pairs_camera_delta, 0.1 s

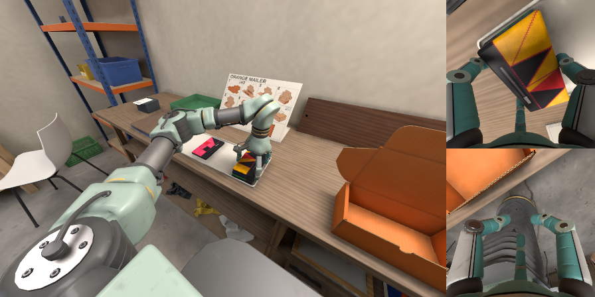R 387 226 215, 0 80 60, -9 60 -80, 40, tips 0 -28 146, 24 14 146, -24 14 146. L 126 69 599, 0 79 61, -85 -32 42, 111, tips 0 70 146, 51 -30 147, -52 -30 147. Base. Head 35 37. Camera 452, 0 -79 -61

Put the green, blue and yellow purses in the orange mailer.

R: position x=+0 y=+0 z=+0 thumb thumb_x=+0 thumb_y=+0 thumb_z=+0 index index_x=+0 index_y=+0 index_z=+0 middle middle_x=-1 middle_y=+0 middle_z=+1 | L: position x=+0 y=+0 z=+0 grip=+12 thumb thumb_x=+0 thumb_y=+4 thumb_z=+0 index index_x=+10 index_y=-5 index_z=+0 middle middle_x=-9 middle_y=-4 middle_z=+0 | base forward=+0 left=+0 turn_left=+0.0 | head pan=-0.1 tilt=+0.0
